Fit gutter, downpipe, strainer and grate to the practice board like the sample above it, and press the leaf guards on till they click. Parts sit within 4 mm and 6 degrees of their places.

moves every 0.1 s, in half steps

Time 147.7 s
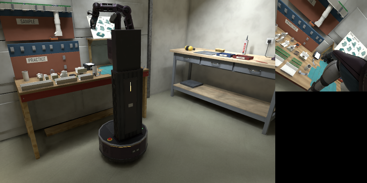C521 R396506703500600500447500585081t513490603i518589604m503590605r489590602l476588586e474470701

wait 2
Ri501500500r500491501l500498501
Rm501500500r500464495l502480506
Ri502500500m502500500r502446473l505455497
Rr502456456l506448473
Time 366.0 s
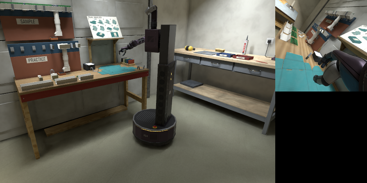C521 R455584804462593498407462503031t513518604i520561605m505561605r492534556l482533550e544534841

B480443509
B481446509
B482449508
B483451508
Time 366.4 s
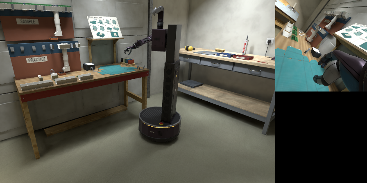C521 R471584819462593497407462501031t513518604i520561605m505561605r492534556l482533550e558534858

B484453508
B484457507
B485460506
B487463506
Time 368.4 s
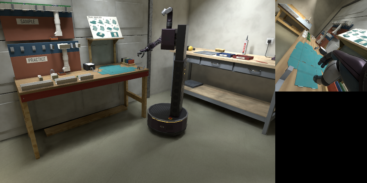C521 R513597836463592488411461474031t513518604i520561605m505561605r492534556l482533550e594540889

R576560471501468501500
R572562470501470501500
R555566474500476500500
R537564479500484500500
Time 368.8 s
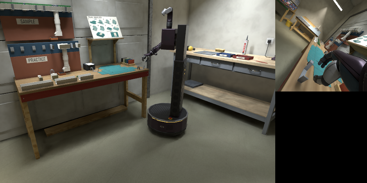C521 R525609831465592482418461458031t513518604i520561605m505561605r492534556l482533550e603546887

R516550485500490500500
R501532490
R494518495
R497510497
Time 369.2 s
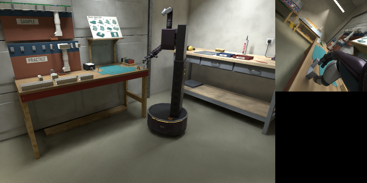C521 R527617829466592481420461455031t513518604i520561605m505561605r492534556l482533550e604552885

hold
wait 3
R499500499
R496500499
hold
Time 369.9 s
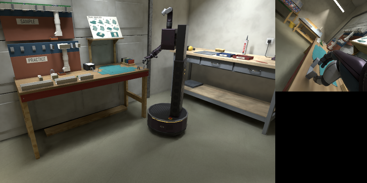C521 R527617829466592481420461455031t513518604i520561605m505561605r492534556l482533550e604552885

R499500499
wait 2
R497510497t500504500i500496500m500495500e493504499
R493522496
R488530495i500496500m500495500
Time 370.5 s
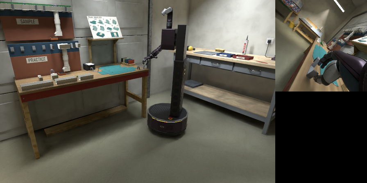C521 R526620829466592481420461455025t513521604i520558605m505558605r492534556l482533550e602553885

R490532494t500503500i500496500m500495500
R493524493t500503500i500496500m500495500
R496516496t500503500i500496500m500495499
R498508496t500503500i500496500m500494499
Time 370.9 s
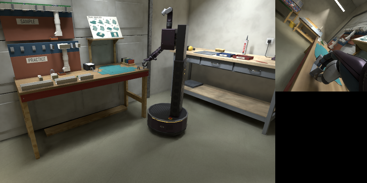C521 R524625828466592481420461455016t513524604i520554605m505552605r492534556l482533550e601558883

Rt500503500i500496500m500495500
Rt500504500i500496500m500496500
Rt500504500i500495500m500496500
Rt500504500i500495500m500495500
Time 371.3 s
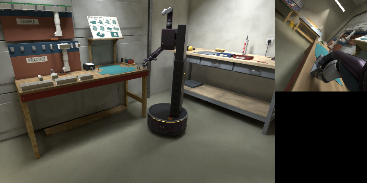C521 R524625828466592481420461455007t513528604i520549605m505546605r492534556l482533550e601559883

Rt500504500i500495500
Rt499504500i500495500m500497500
Rt500508497i499496498m500496497r500500499
Rt503528486i496487493m499486491r500500498l500500498
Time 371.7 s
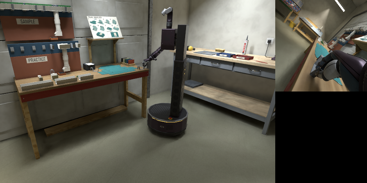C521 R524625828466592481420461455001t513530605i520544606m505544605r492534556l482533550e601558883

R499498499t507542469i494479487m498478484r500500497
R499482499t509544463i495476484m497476481
R497460500t508543464i497474483m498477482r500500498l501500498
R492438506500504500500t507542465r500500498
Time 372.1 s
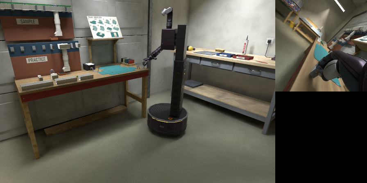C521 R524623828466592481420461455000t515534603i519545605m505542604r492534553l482533548e600555884

R482422514500510500500t506541466r500500498l501500498
R465420528500520500500i494474483r500500498l500500498
R450422541501526501500
R442424547500530503500r500500498l500500498
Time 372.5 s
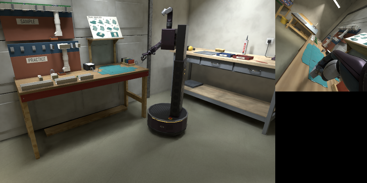C521 R517605834463592486415460465000t515534603i519545605m505542604r492533551l482533545e598544888

R440426549500532503500
R440428549500534503500e478462507
R439428547500534503500t505541466r500501498l500501499
R439428547501532501500
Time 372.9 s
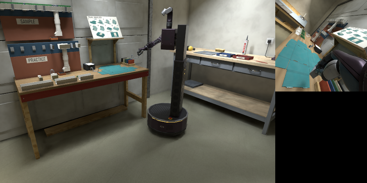C521 R504590845459591495410459487000t515534603i519545605m505542604r492534549l482533544e593537889

R438426549501532501500
R439428547500532503500
R443430546500532503500m498477483r499501499l500501499
R453440538501528501500
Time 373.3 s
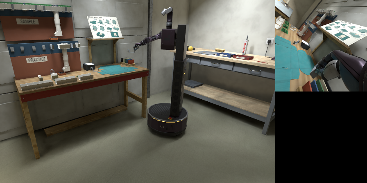C521 R491575856458591504410458508000t515534603i519545605m505542604r492534548l482534543e586531889

R466456526501520501500
R480474514
R495490503501504501500
Rt504541467r500501500
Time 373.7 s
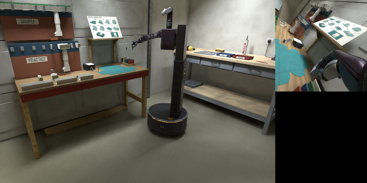C521 R487569860458591508411458516000t515534603i519545605m505542605r491535547l482535542e583528888

R501500496501500501500
R500500497
hold
hold
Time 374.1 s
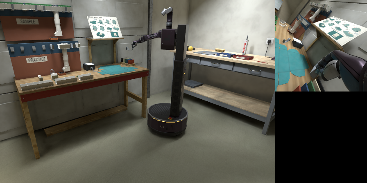C521 R487569860458590509411457516000t514534603i519544605m505542605r491536547l482535542e582529888

B501502500
B502505499
B503509499
B504513498
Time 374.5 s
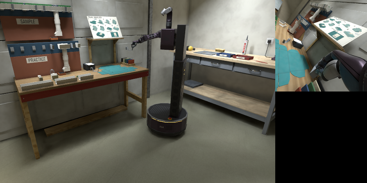C521 R485569858458590509411457516000t514534603i519544605m505542605r491536547l482535542e581529887

B506518497
B507521497
B508525497
B509529496
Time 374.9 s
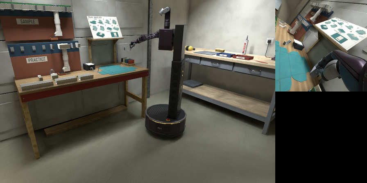C521 R479569851458590509411457517000t514534603i519544605m505542605r491536547l482535542e576529880

B511533495
Rt503541468m498477482 B512535495
B513539495
B514543494
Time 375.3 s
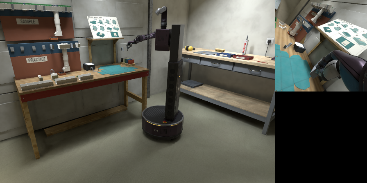C521 R471569842458590510412457518000t514534603i519544605m505542605r491536547l482535542e567529868

B515545494
B516548494
B518551493
B519554492
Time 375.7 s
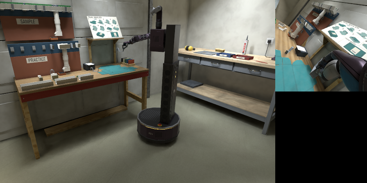C521 R456569826458590511412457520000t514534603i519544605m505542605r491536547l482535542e555529852

B519557492
B519558492
B521561491
B521562491
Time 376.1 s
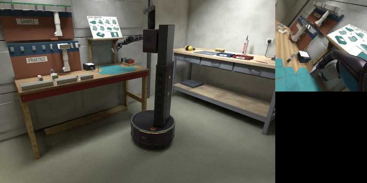C521 R439569809459590512413457523000t514534603i519544605m505542605r491536547l482535542e539529833

B522565491
B523566491
B523568491
B523569490
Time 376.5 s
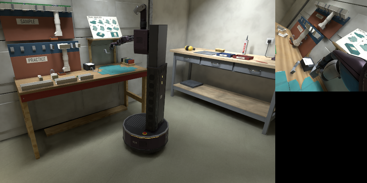C521 R420569790459590513413457525000t514534603i519544605m505542605r491536547l482535542e521529811

B524570490
B524571490
Rt502541469i493475484m497477481 B524571490
B525573490
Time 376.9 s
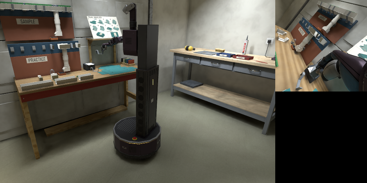C521 R399569771459590514414457528000t514534603i520544605m505542605r491536547l482535542e501529789

B524571490
B524571490
Rt504541468i493477486 B524571490
B524571491
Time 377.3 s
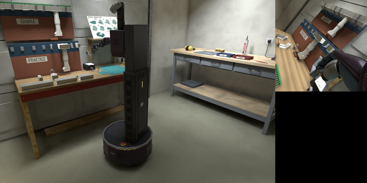C521 R378569753460590516415457530000t512534603i520543605m505543605r491536547l482535542e479529767

B524570491
B524568490
B523568490
B522567491
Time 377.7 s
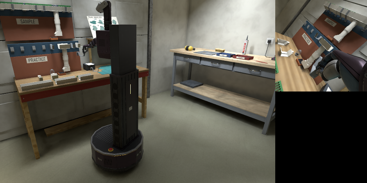C521 R359569738460590517416457533000t512534603i520543605m505543605r491536547l482535542e458529747

B522565491
Rm497475480 B522564491
B521561491
B520559492
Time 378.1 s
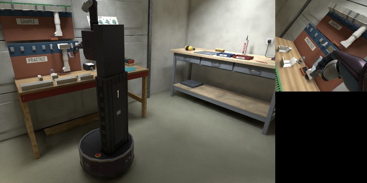C521 R336569720461590518417457535000t512534603i520543605m505543605r491536547l482535542e438529729

B519556492
B518553493
B517551493
B516549493
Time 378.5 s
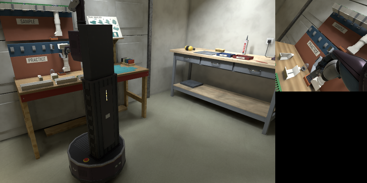C521 R319569708461590519418457537000t512534603i520543605m505543605r491536547l482535542e421529714

B515546493
B514542494
B513539495
B512536495
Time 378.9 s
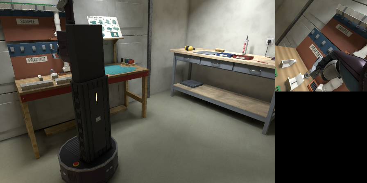C521 R306569698462590519418457538000t512534603i520543605m505543605r491536547l482535542e407529702

B511532495
B510528496
B509525497
B507521497
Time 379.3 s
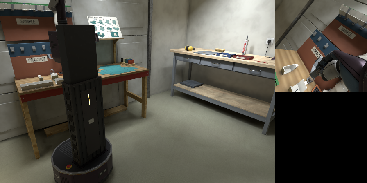C521 R296569692462590520419457539000t512534603i520543605m505543605r491536547l482535542e398529694

B505517498
B504513498
B503510499
Rt505541469m497475479 B502506499
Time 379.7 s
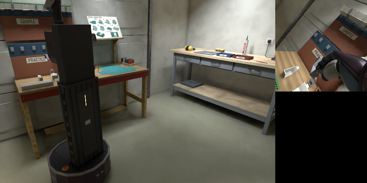C521 R293569689462590520419457540000t512534603i520543605m505543605r491536547l482535542e393529690

hold
hold
R487478515500510500500
R471454530501520501500
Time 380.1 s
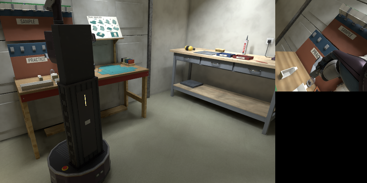C521 R291566692463590522421457544000t513534603i520543605m505543605r491536547l482535542e391528690

R456434544501528501500
R451426555501532501500
R450422560500534503500
R450422560502534504500e429460490
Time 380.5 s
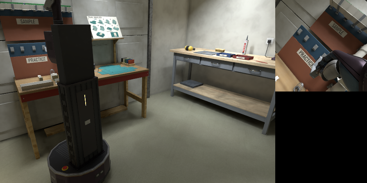C521 R282553702467590529432456558000t513534603i520543605m505543605r491536547l482535542e379522690

R448432561503532503500
R447446563503526500500
R447464565501518501500
R451480561501510501500
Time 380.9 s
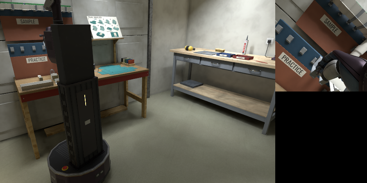C521 R269541718472590535445455570000t513534603i520543605m505543605r491536547l482535542e364517686

R463494547501506501500
R475500531
R487502518
R493500507t505541469i493477485m497474478
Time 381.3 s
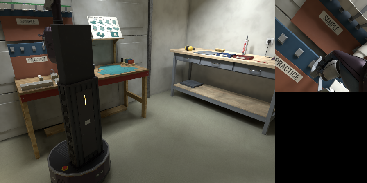C521 R264541724473589536446455571000t513534603i520543605m505543605r491536547l482535542e357517684

hold
hold
hold
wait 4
R497502500506496500500
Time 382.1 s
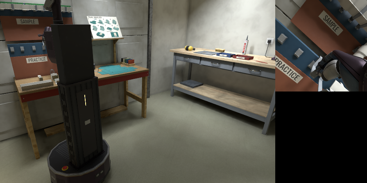C521 R264541725472589536446455571000t513533603i520543605m505542605r491536547l482535542e356518683

R493508502507492498500
R496508502507494498500
R499506499503498500500
R500508497499500499500e499496499
